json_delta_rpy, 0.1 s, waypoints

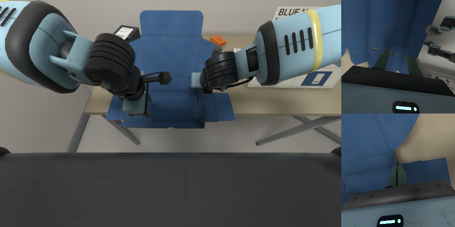R 533 -124 70, 53 1 -85, 1 -100 0, 2. L 406 80 105, 18 -11 -98, -98 0 -18, 48. Base. Head 0 62. Camera 198 0 445, 47 0 -88, 0 -100 0

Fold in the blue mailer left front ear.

{"right": {"position": {"x": 0.5, "y": -2.0, "z": -7.6}, "rotation": {"roll": -0.5, "pitch": 0.6, "yaw": -0.2}, "grip": 0.00}, "left": {"position": {"x": -53.9, "y": 1.8, "z": -6.1}, "rotation": {"roll": 0.0, "pitch": -3.8, "yaw": 0.0}}, "base": {"forward": 0.3, "left": -0.1, "turn_left": 0.0}, "head": {"pan": -1.0, "tilt": -0.6}}
